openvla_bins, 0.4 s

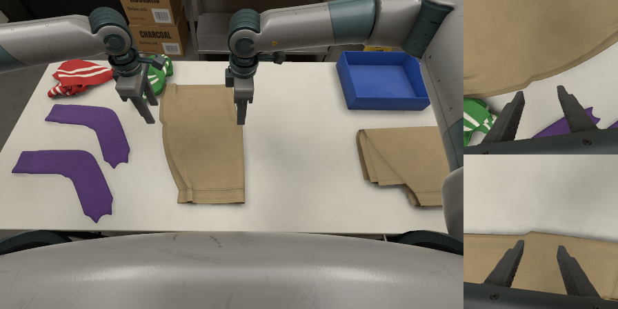R 28 -133 681, 0 45 89, 1 89 -45, 59. L -250 -136 682, 0 45 89, 1 89 -45, 59. Base. Head 0 63. Camera 1456, 0 -45 -89

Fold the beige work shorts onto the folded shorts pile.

122 149 165 127 128 128 123 147 150 164 128 127 128 123 128 128 128 128 128
